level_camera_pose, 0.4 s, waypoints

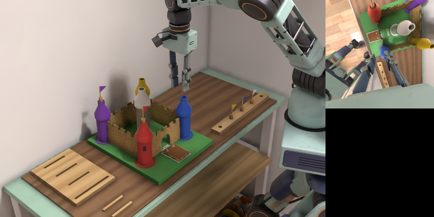R 43 718 1284, 1 100 -1, -74 2 67, 32. Base. Camera 986, -1 54 84, 100 2 0
R511680571501600499426502567032 B500500500

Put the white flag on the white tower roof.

R537689594501600500426501567032
